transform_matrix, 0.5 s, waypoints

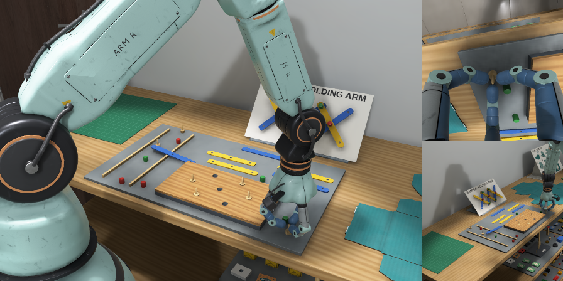R 355 -264 26, -1 0 -100, 64 76 0, 13, tips 0 -15 133, 13 7 132, -13 7 132. Base. Camera -335 -472 618, 76 44 -47, 49 -87 -1
matrix: -0.764 0.645 -0.005 0.355 0.645 0.764 0.003 -0.264 0.006 -0.001 -1.000 0.026; gripper: 0.013; thumb: 0.000 -0.015 0.133; index: 0.013 0.007 0.132; middle: -0.013 0.007 0.132
base: 0.000 0.000 0.000

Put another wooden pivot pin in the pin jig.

matrix: -0.764 0.646 0.005 0.355 0.646 0.764 0.000 -0.264 -0.004 0.003 -1.000 0.020; gripper: 0.005; thumb: 0.000 -0.010 0.133; index: 0.009 0.005 0.132; middle: -0.009 0.005 0.132
